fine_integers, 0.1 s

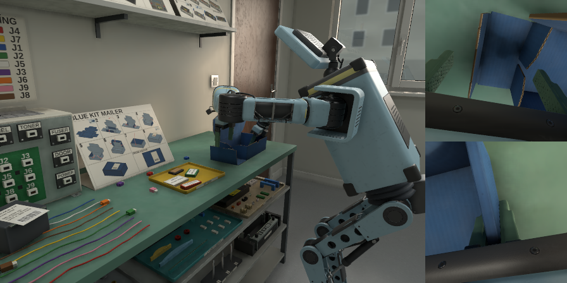R 545 -111 22, 44 2 -90, 3 -100 0, 11. L 540 187 102, 10 -5 -99, 3 -100 5, 110. Base. Camera -158 1274 441, 56 -79 -26, -82 -58 0
54455,-11055,2177,-30504,-430,-7087,1062,54037,18713,10178,30865,557,1461,10990,0,0,0

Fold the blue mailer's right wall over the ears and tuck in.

54483,-10971,1588,-30503,-422,-7234,1022,53301,18866,10279,30695,489,165,10990,-8,-2,0
